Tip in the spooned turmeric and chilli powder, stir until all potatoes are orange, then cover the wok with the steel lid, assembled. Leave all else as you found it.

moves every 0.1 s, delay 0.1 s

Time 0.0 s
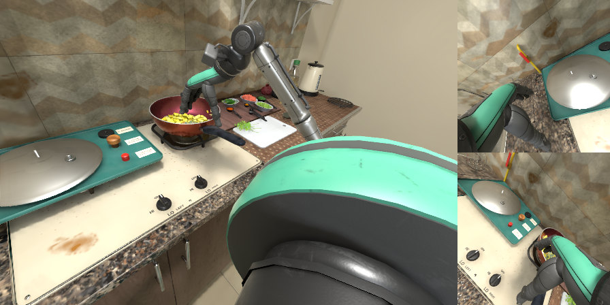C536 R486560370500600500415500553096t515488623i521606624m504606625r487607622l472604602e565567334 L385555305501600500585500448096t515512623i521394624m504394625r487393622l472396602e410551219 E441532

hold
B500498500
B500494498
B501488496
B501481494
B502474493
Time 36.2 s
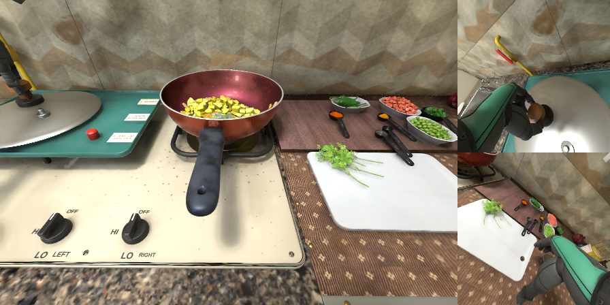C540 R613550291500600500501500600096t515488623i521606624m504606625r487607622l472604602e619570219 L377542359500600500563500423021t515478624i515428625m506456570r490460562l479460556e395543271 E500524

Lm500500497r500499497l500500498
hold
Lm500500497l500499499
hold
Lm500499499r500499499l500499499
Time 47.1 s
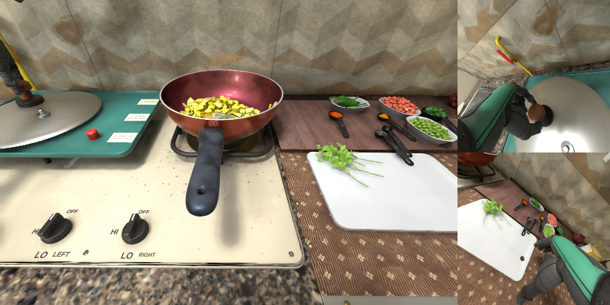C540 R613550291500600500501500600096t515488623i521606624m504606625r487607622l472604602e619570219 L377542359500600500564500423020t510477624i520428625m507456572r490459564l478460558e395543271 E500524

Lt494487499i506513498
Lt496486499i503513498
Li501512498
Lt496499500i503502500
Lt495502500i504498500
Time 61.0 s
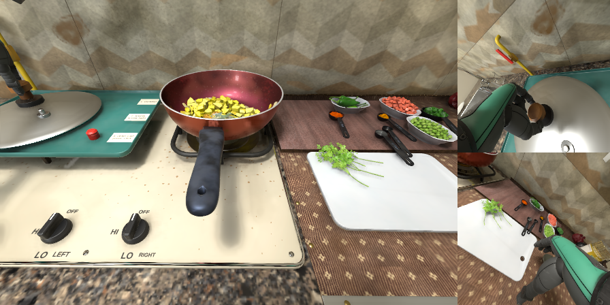C540 R613550291500600500501500600096t515488623i521606624m504606625r487607622l472604602e619570219 L377542358500600500563500423021t515477624i515427625m507456566r490459559l479460553e395543271 E500524

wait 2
Lt500495499i500505499m500500501r500500501l500500501
Lt500503500i500497500m500500502r500500502l500500502
Lt500505500i500495500m500500503r500501503
Lt501504500m500500503l501501502
Li499498500r500500502
Lt502501500i498499500m500500502r500500502l500500502
Lt502499500i499501500
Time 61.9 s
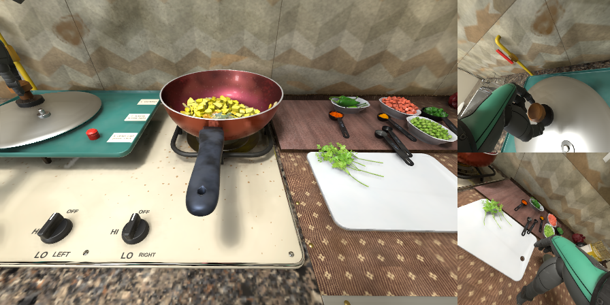C540 R613550291500600500501500600096t515488623i521606624m504606625r487607622l472604602e619570219 L377542359500600500563500423028t516482624i515422625m507456568r490460561l479461555e395543271 E500524

Lt501496500i499504500m500500502l500500501
Lt501492499i501509499r500500501
Lt500489499i501511499l501500501
Lt498491499i502510499r500500501
Lt497491499m500500501
Lt495491498i504509498
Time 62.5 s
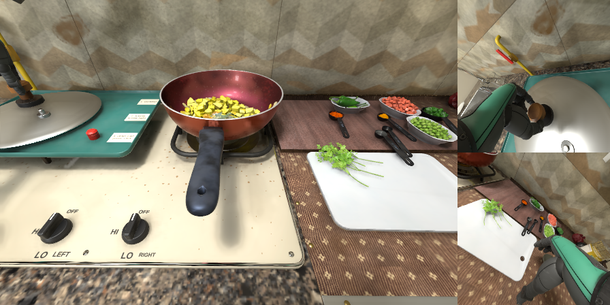C540 R613550291500600500501500600096t515488623i521606624m504606625r487607622l472604602e619570219 L377542359500600500563500423021t517477624i514427625m507456570r490460564l479460557e395543271 E500524

Lt494491498i506509498
Lt492489498i507510498
Lt492488498i507511498
Lt493487499i506512498r500500501
Lt495487499i504513498
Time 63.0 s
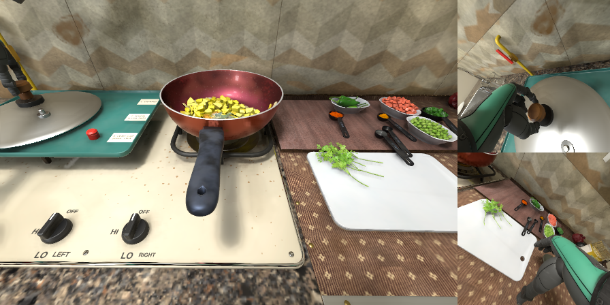C540 R613550291500600500501500600096t515488623i521606624m504606625r487607622l472604602e619570219 L377542359500600500564500423017t505474624i525429625m507456571r490460564l479460557e395543271 E500524

Lt498487499i502513498
Lt496497500i504503500
Lt495501500i504500500
Lt496503500i504498500
Lt501505500i499495500
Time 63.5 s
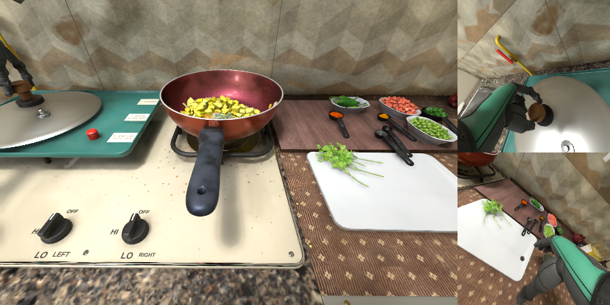C540 R613550291500600500501500600096t515488623i521606624m504606625r487607622l472604602e619570219 L377542359500600500564500423012t495471624i535432625m507456571r490460565l479460557e395543271 E500524

Lt510508500i491492500
Lt517509500i483492500
Lt519507500i482495500
Lt513501500i488500500
Lt506495499i495506499
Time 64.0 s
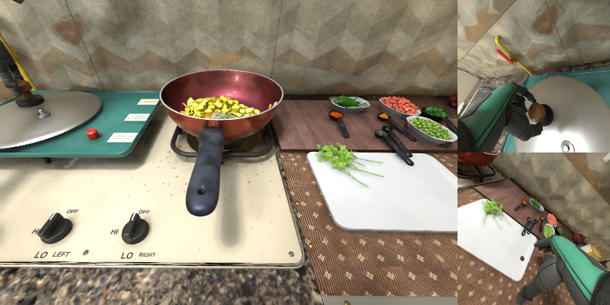C540 R613550291500600500501500600096t515488623i521606624m504606625r487607622l472604602e619570219 L377542359500600500563500423027t514481624i517422625m507456571r490460565l479460557e395543271 E500524

Lt502490499i500510499
Lt500489499i501510499
Lt498491499i502509499
Lt496491498i503509498
Lt494491498i505509498
Lt493490498i507510498
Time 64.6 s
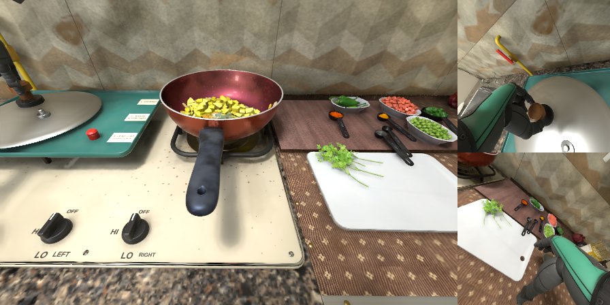C540 R613550291500600500501500600096t515488623i521606624m504606625r487607622l472604602e619570219 L377542359500600500563500423021t516477624i515427625m507456571r490460565l479460557e395543271 E500524

Lt492489498i507511498
Lt493487499i507512499
Lt494486499i505513498
Lt497487499i503513498
Lt499488499l500500501
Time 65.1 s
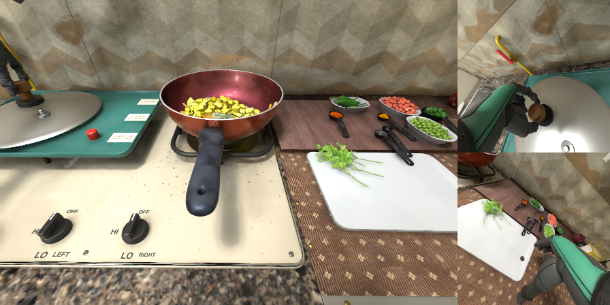C540 R613550291500600500501500600096t515488623i521606624m504606625r487607622l472604602e619570219 L377542359500600500564500423015t502473624i529430625m507456571r490460565l479460557e395543271 E500524

Lt496500500i503501500
Lt495503500i504498500
Lt498504500i502496500
Lt505507500i494493500
Lt515509500i486491500
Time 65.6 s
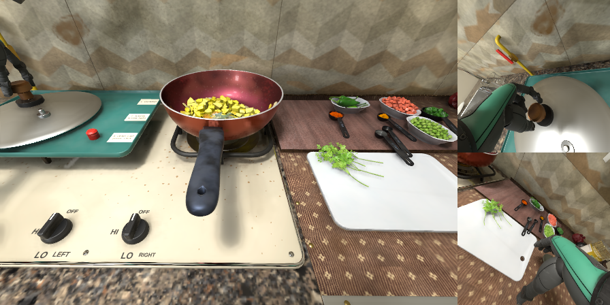C540 R613550291500600500501500600096t515488623i521606624m504606625r487607622l472604602e619570219 L377542359500600500563500423014t494472624i536431625m507456571r490460565l479460558e395543271 E500524

Lt519508500i481493500
Lt516503500i486498500
Lt509497499i493504499
Lt503491499i499509499
Lt501489498i501511499
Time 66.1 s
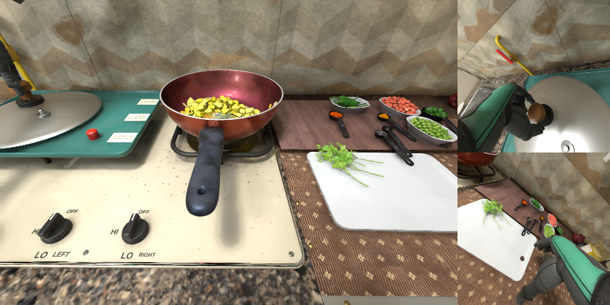C540 R613550291500600500501500600096t515488623i521606624m504606625r487607622l472604602e619570219 L377542359500600500563500423025t517480624i515424625m507456571r490460565l479460558e395543271 E500524

Lt498491499
L500500500t497491499i502509499
Lt495491498i504509498
Lt494490498i506510498
Lt492489498i507511498
Lt493488498i507512498
